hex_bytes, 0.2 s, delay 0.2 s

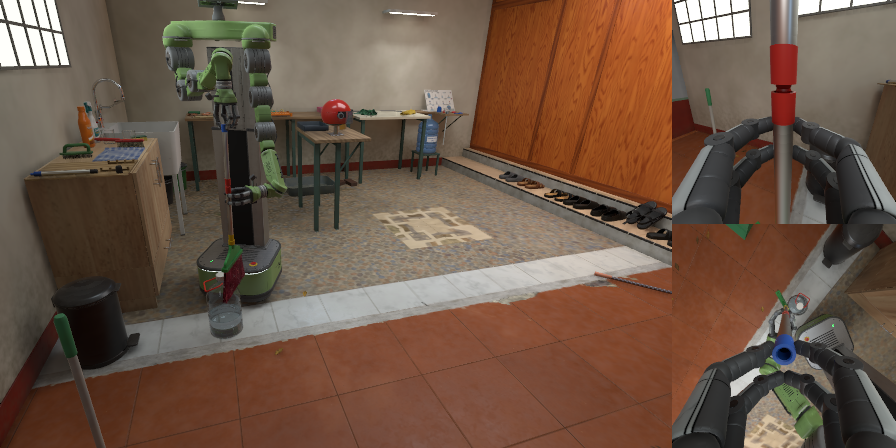R -449 247 1618, 0 100 0, -82 -1 57, 17, tips 19 -16 147, 18 17 147, -18 5 142, -18 -6 142. L -470 562 1605, -78 0 -62, -62 0 78, 13, tips 18 13 146, 18 -16 145, -18 -15 146, -18 14 146. Base. Camera 1347, 1 39 92, 100 -2 0

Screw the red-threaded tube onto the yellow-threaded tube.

8247A7802804817D7CFBA8007E680D80082781A80081A80D8007D881B800800800800800800FF5800800800800800800800800800800800800800800800
